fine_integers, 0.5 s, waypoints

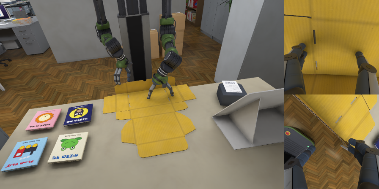R 376 -132 65, 35 -9 -93, 71 -63 32, 85, tips 0 -52 146, 12 51 147, -12 51 147. L 516 86 17, 1 0 -100, 2 -100 0, 126, tips 0 74 146, 12 -73 146, -12 -73 147. Base. Camera 1246 -61 595, -80 4 -61, 11 99 -8
37590,-13196,6541,26114,12122,4134,8540,0,-5167,14551,1152,5083,14669,-1151,5083,14669,51588,8627,1666,-31365,-263,-164,12610,0,7354,14627,1152,-7349,14620,-1152,-7263,14680,0,0,0

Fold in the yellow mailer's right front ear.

36669,-17159,5890,29418,7264,2644,8600,0,-5174,14545,1152,5073,14677,-1151,5073,14677,51040,8623,701,-31099,-84,-127,12610,0,7545,14514,1151,-7286,14623,-1151,-7421,14614,-5,-44,2
